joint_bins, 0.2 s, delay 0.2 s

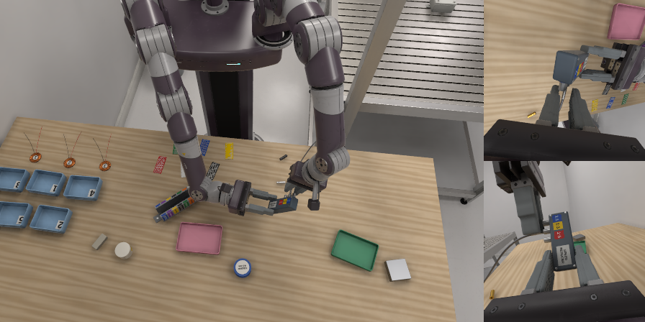R joints -22 98 20 30 -59 -74 -153, 529 199 133, 21 98 1, 98 -21 0, 36. L joints 17 47 28 67 22 49 134, 493 259 178, -8 -32 -94, -20 -92 33, 19. Torso joints 899. Camera 928 154 1130, -48 -4 -88, -5 100 -2

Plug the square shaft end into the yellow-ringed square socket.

128 128 128 128 128 128 128 70 128 126 128 130 128 128 128 52 128
